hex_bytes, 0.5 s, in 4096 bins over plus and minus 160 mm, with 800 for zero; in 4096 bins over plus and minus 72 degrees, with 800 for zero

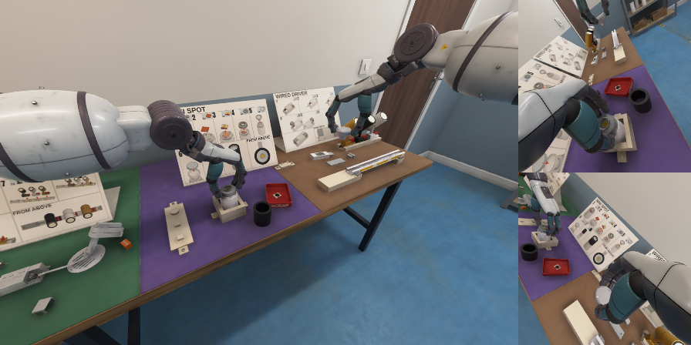R 284 226 600, 1 100 0, -82 1 58, 41, tips 22 27 154, 34 88 154, 9 88 154. L -97 360 454, 0 100 0, -69 -1 -72, 50, tips 21 -23 153, 34 -93 155, 9 -93 154. Base. Camera 1261, 0 56 83, 100 0 0

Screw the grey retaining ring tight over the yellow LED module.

800800800800800800C7E80080080080080080080080080080080280680480080095A800800800800800800800800800800800800
